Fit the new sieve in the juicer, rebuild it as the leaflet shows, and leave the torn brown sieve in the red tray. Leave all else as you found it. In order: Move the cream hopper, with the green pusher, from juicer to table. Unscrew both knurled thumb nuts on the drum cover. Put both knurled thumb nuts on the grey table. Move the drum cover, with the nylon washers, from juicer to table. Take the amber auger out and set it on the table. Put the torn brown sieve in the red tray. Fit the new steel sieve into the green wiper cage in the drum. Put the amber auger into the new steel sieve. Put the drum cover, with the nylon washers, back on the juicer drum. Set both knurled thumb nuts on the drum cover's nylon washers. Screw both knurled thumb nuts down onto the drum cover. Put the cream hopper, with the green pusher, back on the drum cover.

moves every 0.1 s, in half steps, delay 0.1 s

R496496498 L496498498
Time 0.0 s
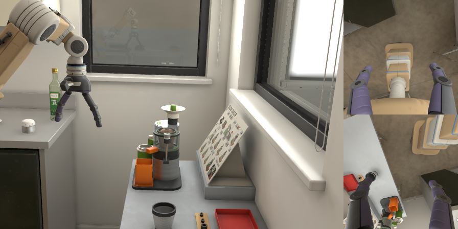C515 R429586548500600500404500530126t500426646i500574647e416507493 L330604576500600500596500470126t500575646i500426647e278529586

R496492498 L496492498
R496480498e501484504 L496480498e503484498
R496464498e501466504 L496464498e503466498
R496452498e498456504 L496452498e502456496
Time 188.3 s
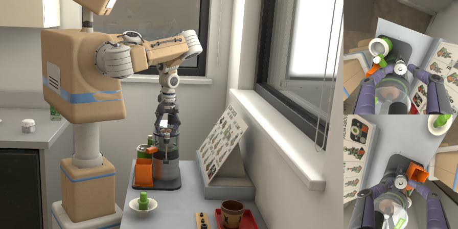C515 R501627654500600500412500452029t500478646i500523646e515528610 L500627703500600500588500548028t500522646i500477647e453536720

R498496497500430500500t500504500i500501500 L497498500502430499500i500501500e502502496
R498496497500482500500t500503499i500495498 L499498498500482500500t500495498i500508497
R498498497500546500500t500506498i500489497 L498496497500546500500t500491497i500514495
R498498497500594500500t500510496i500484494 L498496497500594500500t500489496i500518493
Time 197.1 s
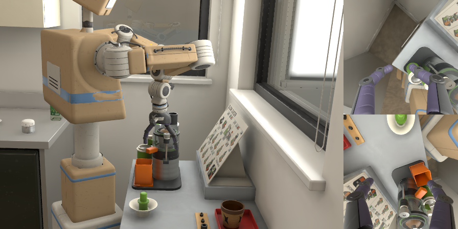C515 R494633628505599513406500535124t500429646i500570647e527535593 L490626741500600499565500424036t500526646i500474647e441530736

R479550424508466497500 L492506520
R480550423509466499500
R479548424510466500500
R479548424512464499500
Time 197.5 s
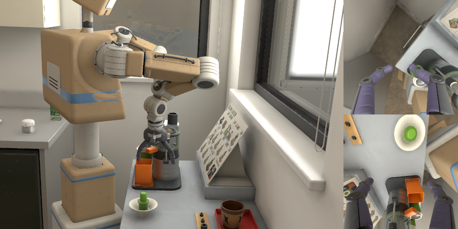C515 R490644612502598520400499510124t500429646i500570647e531548577 L488627745500600500565500424036t500526646i500474647e439532738

R480546426512462499500
R479548424510462500500 L496496498
R481546428511462502500e429530340
R485540437511462502500e434512375
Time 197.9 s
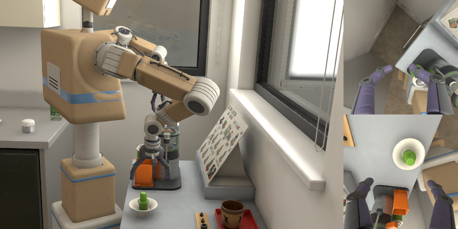C515 R485655596494596527402499482124t500429646i500570647e525561543 L489627744500600500565500424036t500526646i500474647e439532738

R489534449511466502500e454498425
R491528462510472500500
R493520480507484500500
R496514491503492500500
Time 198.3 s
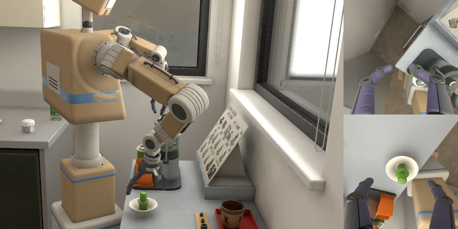C515 R483662585487594531408500461124t500429646i500570647e515563523 L489627744500600500565500424036t500526646i500474647e439532738

R496506498
hold
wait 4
R497496502
hold
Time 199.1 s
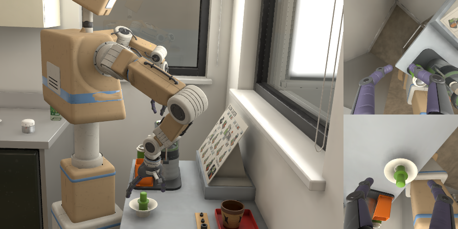C515 R483664585486594531409500459124t500429646i500570647e514563523 L489627744500600500565500424036t500526646i500474647e439532738

R497498502
hold
hold
hold
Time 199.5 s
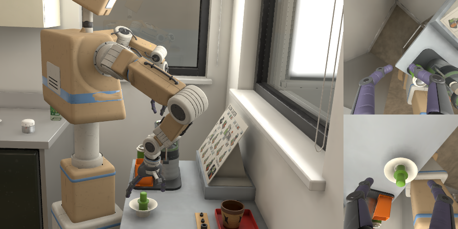C515 R483664585486594531409500459124t500429646i500570647e514563523 L489627744500600500565500424036t500526646i500474647e439532738

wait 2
R493508507t500504501i500496501
R491520516t500508502i500490503
R489536520t500503501i500497501
R489548522t500504501i500494502
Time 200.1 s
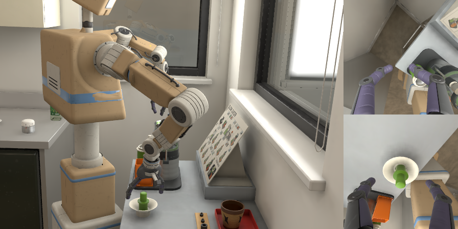C515 R482667587486594531409500459113t500435647i500564648e515566525 L489627744500600500565500424036t500526646i500474647e439532738

R490546514t500505500i500492501
R495538503
R497526500t500495498i500507497
R499516498
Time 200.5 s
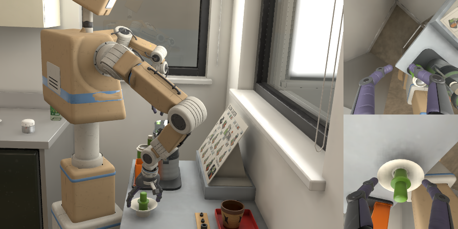C515 R481677590485594531409500459104t500438647i500559649e514573531 L489627745500600500565500424036t500526646i500474647e439532738

R498508501t500495499i500509498
R498500501i500504499
Rt500499500i500501500
Rt500507500i500494500
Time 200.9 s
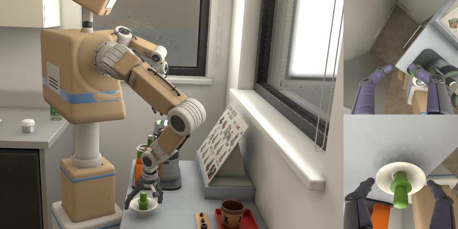C515 R481679590486594531409500459120t500432646i500569646e514575532 L489627745500600500565500424036t500526646i500474647e439532738

Rt500513500i500488500
Ri500488500
Rt500500501i500497501
Rt500502502i500491503
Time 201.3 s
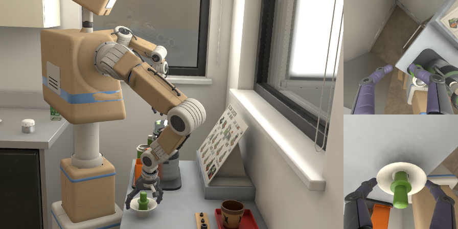C515 R481679590486594531409500459105t500440646i500562646e514575532 L489627745500600500565500424036t500526646i500474647e439532738

Rt500504502i500490503
Rt500508501i500489502
hold
Ri500491501
hold
Ri500490501
R497496500
R497486500
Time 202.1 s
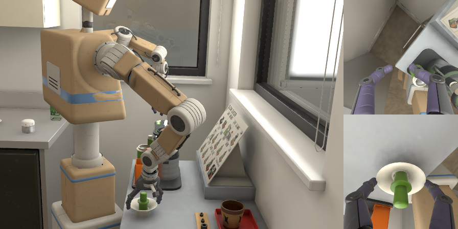C515 R481679590486594531409500459104t500439647i500560647e514575532 L489627745500600500565500424036t500526646i500474647e439532738

R497472500
R498456501
R501444502e512466489
R514436512500504500500e517462496
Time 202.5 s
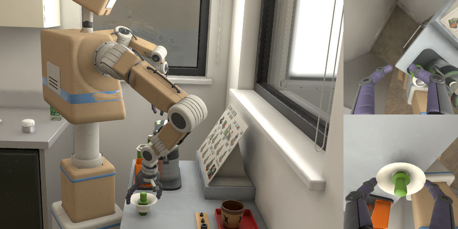C515 R481672590486594531409500459104t500439647i500560647e515572530 L489627744500600500565500424036t500526646i500474647e439532738

R526432526500508500500e521460502
R535424536500510500500e528456515
R542416546500512500500
R544414552500514500500
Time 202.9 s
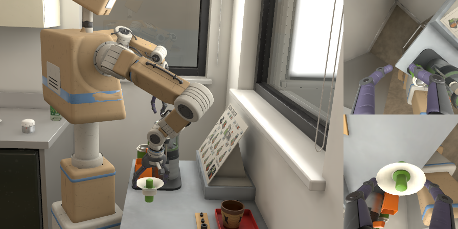C515 R489654597489594533406500466104t500439647i500560647e520560531 L489627744500600500565500424036t500526646i500474647e439532738

R542416553498514501500
R543414555498514501500
R542416556500512500500
R540418560500512500500
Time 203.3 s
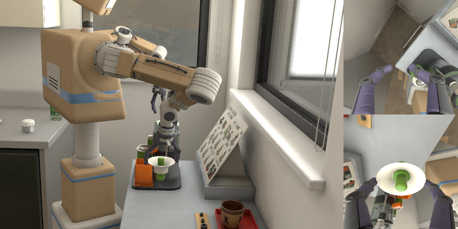C515 R498638608491594533403500475104t500439647i500560647e526552538 L489627745500600500565500424036t500526646i500474647e439532738

R536416562500514500500
R536416565500516500500e518434561
R534418566500516500500e510432564
R531420569500514500500
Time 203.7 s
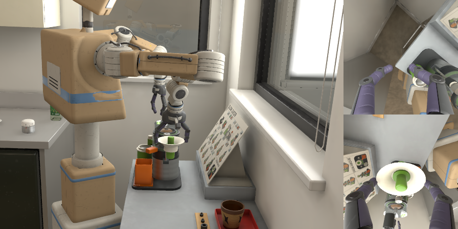C515 R506621621495594534401500485104t500439647i500560647e530539549 L489627745500600500565500424036t500526646i500474647e439532738

R529420573500516500500
R526420575500516500500
R521424578500518500500
R516428582500520500500
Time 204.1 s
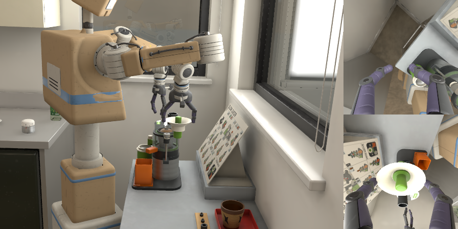C515 R513604637499594534400500497104t500439647i500560647e531526562 L489627745500600500565500424036t500526646i500474647e439533738

R511430585500520500500
R502438589502522499500
R493444595502524499500
R481458594500526497500
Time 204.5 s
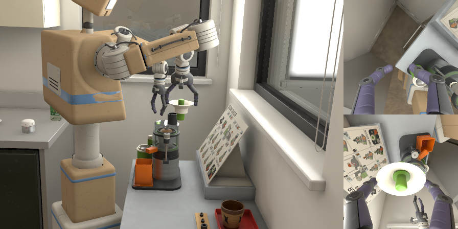C515 R515591656504594534401499513104t500439647i500560647e527517579 L489627745500600500565500424036t500526646i500474647e439533738

R469470592502526499500e452476602
R465488576502524499500
R467502555502520499500
R475512530502514499500
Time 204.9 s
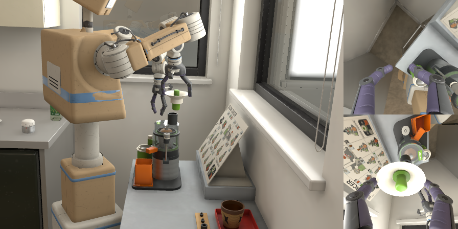C515 R509586675511594532405500531104t500439647i500560647e517512600 L488627745500600500565500424036t500526646i500474647e439532738

R485512513
R494512502502502499500
R496510498
R498504497
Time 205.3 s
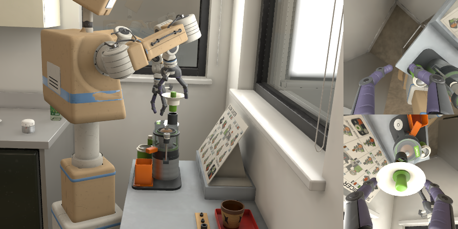C515 R506589679513594532407500536104t500439647i500560647e514513606 L489627745500600500565500424036t500526646i500474647e439532738

hold
hold
hold
hold
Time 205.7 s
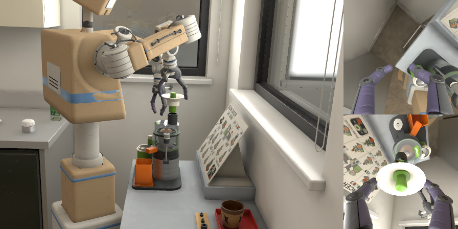C515 R506590679513594532407500536104t500439647i500560647e514514606 L488627745500600500565500424036t500526646i500474647e439532738

hold
R500498493
R500498490
hold
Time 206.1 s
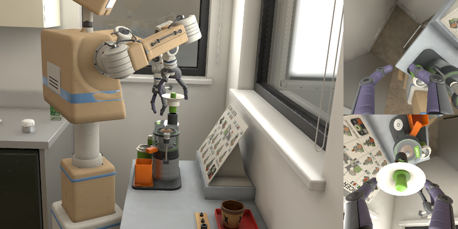C515 R507590678513594532407500536104t500439647i500560647e514514606 L488627745500600500565500424036t500526646i500474647e439532738

hold
R498496497
hold
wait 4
R498500497
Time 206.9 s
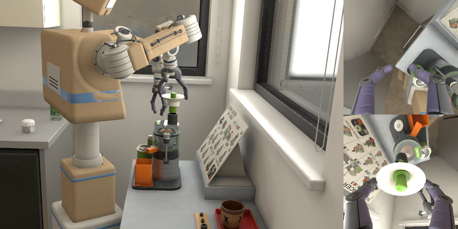C515 R507590678513594532407500536104t500439647i500560647e514514606 L488627745500600500565500424036t500526646i500474647e439532738

R497504495
R497508495
R499506496
R499506496
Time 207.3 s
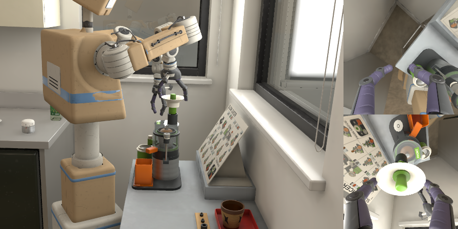C515 R506592678513594532407500536104t500439647i500560647e514515606 L488627745500600500565500424036t500526646i500474647e439532738

R498508497
R498508497502500499500
R499508496
R499508496
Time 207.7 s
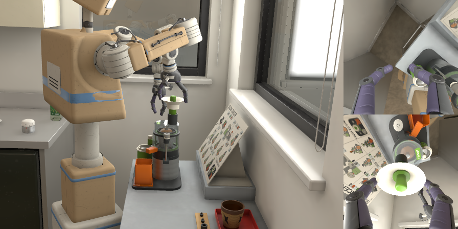C515 R506594678513594532407501536104t500439647i500560647e515516606 L488627745500600500565500424036t500526646i500474647e439532738

R498508497
R498506497
R499506496
R499508496
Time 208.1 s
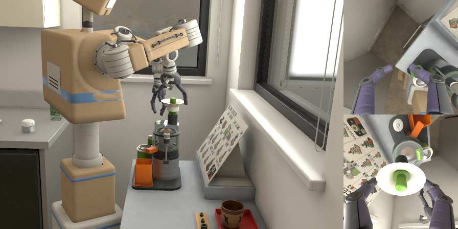C515 R506596678513594532407501536104t500439647i500560647e515518607 L488627745500600500565500424036t500526646i500474647e439532738

R498508497
R498508497
R498508497
R499508496
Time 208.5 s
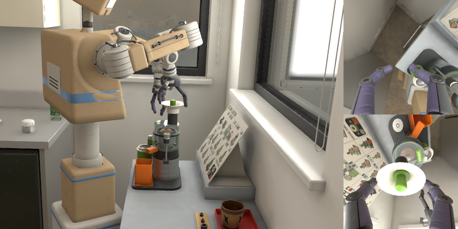C515 R506599678513594532407501536104t500439647i500560647e515519607 L488627745500600500565500424036t500526646i500474647e439532738

R499508496
R499506496
R498506497
R498508497
